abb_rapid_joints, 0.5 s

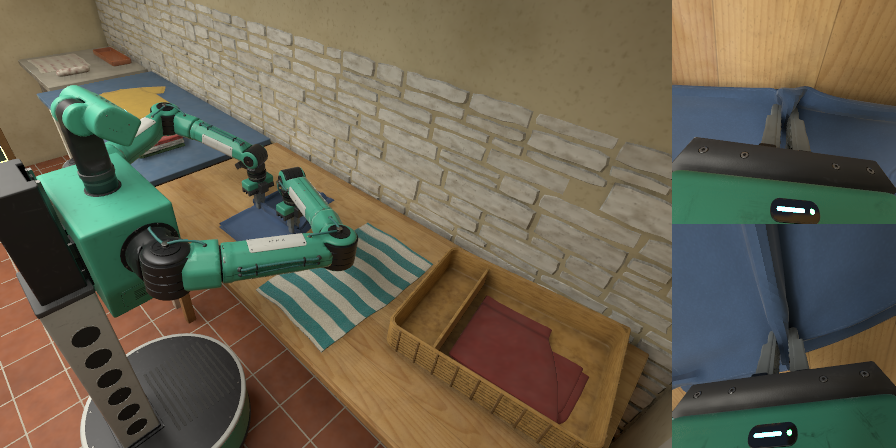R joints 84 28 -90 100 -96 88 -18, 569 -72 18, 1 1 -100, 100 0 1, 11. L joints 94 34 -103 103 90 -79 -21, 567 127 17, 1 0 -100, 100 0 1, 8. Torso joints 516. Base. Camera -120 -947 915, 57 55 -62, 72 -70 4
T_ROB_R: MoveAbsJ [84.1,27.9,-89.6,99.7,-95.9,88.0,-18.4], vmax, fine, tool0;
T_ROB_R: g_MoveTo 11.5;
T_ROB_L: MoveAbsJ [94.0,34.2,-102.6,103.5,90.1,-78.7,-21.3], vmax, fine, tool0;
T_ROB_L: g_MoveTo 8.1;
Set_torso [515.9];
Set_base [0.0,0.0,0.0];

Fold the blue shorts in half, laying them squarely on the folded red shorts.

T_ROB_R: MoveAbsJ [86.4,28.0,-87.9,100.2,-93.2,90.8,-18.1], vmax, fine, tool0;
T_ROB_R: g_MoveTo 6.1;
T_ROB_L: MoveAbsJ [96.3,34.7,-100.6,104.0,92.6,-81.6,-21.6], vmax, fine, tool0;
T_ROB_L: g_MoveTo 4.5;
Set_base [0.0,-0.1,0.0];
